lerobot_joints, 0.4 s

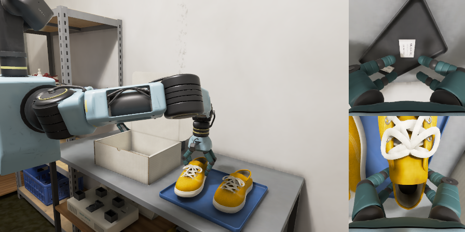R joints 109 53 -124 87 103 -73 -77, 523 -323 56, 0 0 -100, -28 96 0, 54, tips 19 -34 130, 19 35 131, -19 36 131, -19 -32 131. L joints 82 32 -88 53 82 -71 -72, 663 269 37, 24 -2 -97, 7 100 0, 37, tips 19 27 111, 19 -27 111, -19 -27 111, -19 27 111. Torso joints 607. Base. Camera -147 -751 426, 75 62 -21, 64 -76 3
{"right_j1.pos": 109.4, "right_j2.pos": 52.6, "right_j3.pos": -123.8, "right_j4.pos": 86.8, "right_j5.pos": 103.1, "right_j6.pos": -72.6, "right_j7.pos": -77.4, "right_grip.pos": 48, "right_thumb_x.pos": 18.6, "right_thumb_y.pos": -34.4, "right_thumb_z.pos": 130.0, "right_index_x.pos": 18.6, "right_index_y.pos": 35.5, "right_index_z.pos": 130.8, "right_middle_x.pos": -18.6, "right_middle_y.pos": 35.9, "right_middle_z.pos": 130.8, "right_ring_x.pos": -18.6, "right_ring_y.pos": -31.9, "right_ring_z.pos": 130.6, "left_j1.pos": 82.2, "left_j2.pos": 31.8, "left_j3.pos": -87.5, "left_j4.pos": 52.9, "left_j5.pos": 81.6, "left_j6.pos": -71.5, "left_j7.pos": -71.9, "left_grip.pos": 33, "left_thumb_x.pos": 18.6, "left_thumb_y.pos": 26.7, "left_thumb_z.pos": 111.0, "left_index_x.pos": 18.6, "left_index_y.pos": -26.9, "left_index_z.pos": 111.2, "left_middle_x.pos": -18.6, "left_middle_y.pos": -26.9, "left_middle_z.pos": 111.2, "left_ring_x.pos": -18.6, "left_ring_y.pos": 26.9, "left_ring_z.pos": 111.2, "t1.pos": 606.9, "forward.pos": 0.0, "left.pos": 0.0, "turn_left.pos": 0.0}

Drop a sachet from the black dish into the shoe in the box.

{"right_j1.pos": 120.1, "right_j2.pos": 54.7, "right_j3.pos": -120.5, "right_j4.pos": 91.0, "right_j5.pos": 106.7, "right_j6.pos": -84.2, "right_j7.pos": -84.5, "right_grip.pos": 35, "right_thumb_x.pos": 18.6, "right_thumb_y.pos": -11.4, "right_thumb_z.pos": 125.0, "right_index_x.pos": 18.6, "right_index_y.pos": -2.0, "right_index_z.pos": 118.2, "right_middle_x.pos": -18.6, "right_middle_y.pos": -1.6, "right_middle_z.pos": 118.3, "right_ring_x.pos": -18.6, "right_ring_y.pos": 3.8, "right_ring_z.pos": 117.6, "left_j1.pos": 79.0, "left_j2.pos": 30.7, "left_j3.pos": -87.8, "left_j4.pos": 50.5, "left_j5.pos": 80.8, "left_j6.pos": -68.0, "left_j7.pos": -72.7, "left_grip.pos": 33, "left_thumb_x.pos": 18.6, "left_thumb_y.pos": 27.2, "left_thumb_z.pos": 111.0, "left_index_x.pos": 18.6, "left_index_y.pos": -27.3, "left_index_z.pos": 110.7, "left_middle_x.pos": -18.6, "left_middle_y.pos": -27.3, "left_middle_z.pos": 110.7, "left_ring_x.pos": -18.6, "left_ring_y.pos": 27.2, "left_ring_z.pos": 110.7, "t1.pos": 606.9, "forward.pos": -0.2, "left.pos": -0.2, "turn_left.pos": 0.0}
